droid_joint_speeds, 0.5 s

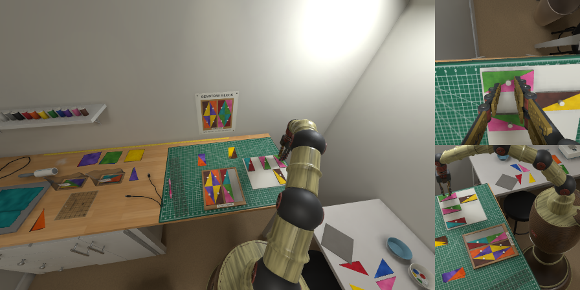R joints 42 46 19 55 0 61 -122, 604 -506 61, -1 1 -100, -99 16 1, 28. Torso joints 266. Base. Camera 58 159 864, 69 -22 -69, -30 -95 0

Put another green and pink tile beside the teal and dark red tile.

[0.01, 0.04, 0.01, -0.01, 0.00, -0.03, -0.01, 0.79, 0.000, 0.000, 0.000, 0.000]
